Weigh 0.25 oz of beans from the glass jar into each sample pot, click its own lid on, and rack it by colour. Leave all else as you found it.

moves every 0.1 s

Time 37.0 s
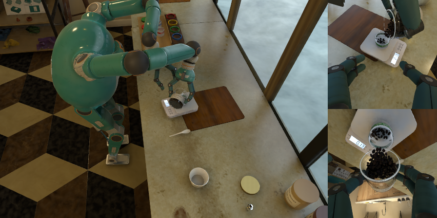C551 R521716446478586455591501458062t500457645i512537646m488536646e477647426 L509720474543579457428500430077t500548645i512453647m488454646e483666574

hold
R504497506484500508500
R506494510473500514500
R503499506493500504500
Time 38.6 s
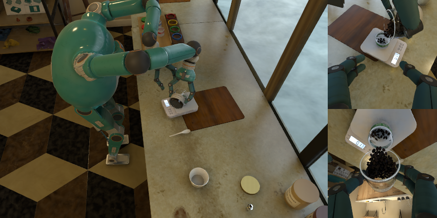C551 R521716446478586453591501458062t500457645i512537646m488536646e477647427 L509720474543579457428500430077t500548645i512453647m488454646e483666574

hold
hold
hold
R504496506483500509500
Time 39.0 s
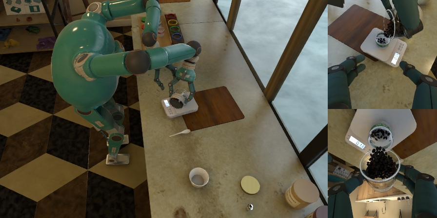C551 R522716446477584451591501458062t500457645i512537646m488536646e477648427 L509720474543579457428500430077t500548645i512453647m488454646e483666574

R506494511472500514500
R503499506492500504500
R496503493519500490500e477491462
R493502489520500489500
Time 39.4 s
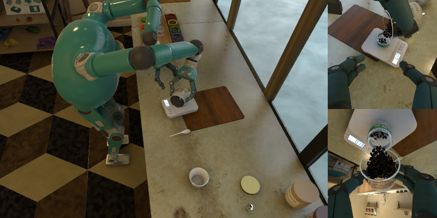C551 R522716446476583450591501458062t500457645i512537646m488536646e480648433 L509720475543579456428500430077t500548645i512453647m488454646e483666574

R495501494509500496500
hold
hold
hold
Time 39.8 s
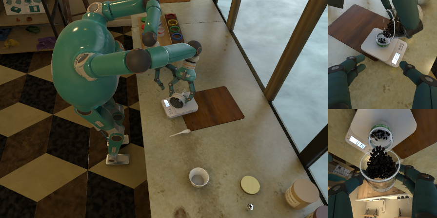C551 R522716447477585452591501459062t500457645i512537646m488536646e478647428 L509720475543579456428500430077t500548645i512453647m488454646e483666574

hold
hold
hold
hold
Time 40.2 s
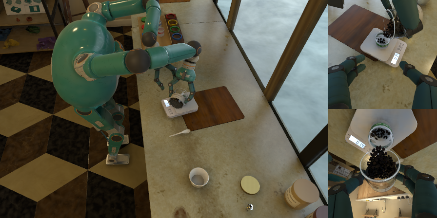C551 R522716446477585453591501458062t500457645i512537646m488536646e478647428 L509720475543579456428500430077t500548645i512453647m488454646e483666574

R504497507483500508500
R506495511472500514500
R503499506493500504500
R496502493519500490500
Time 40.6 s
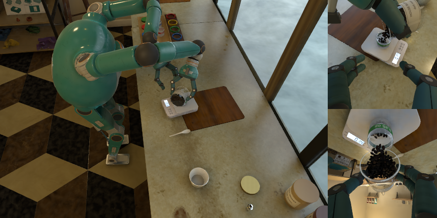C551 R523716448471576441591502458062t500457645i512537646m488536646e484649439 L510720476543579456428500430077t500548645i512453647m488454646e483667574

R493501489520500489500
hold
hold
hold
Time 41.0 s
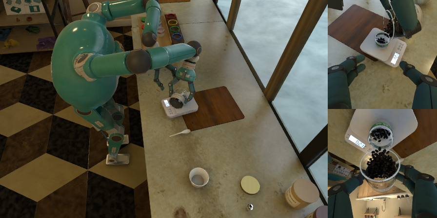C551 R522717447477584451591501458062t500457645i512537646m488536646e478648428 L509720475543579456428500430077t500548645i512453647m488454646e483666574

hold
hold
hold
hold
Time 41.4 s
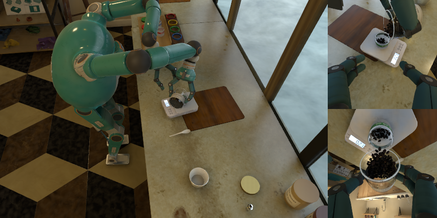C551 R522716446477584451591501458062t500457645i512537646m488536646e478648429 L509720474543579457428500430077t500548645i512453647m488454646e483666574

hold
hold
R502497504488500506500
R504495508479500511500
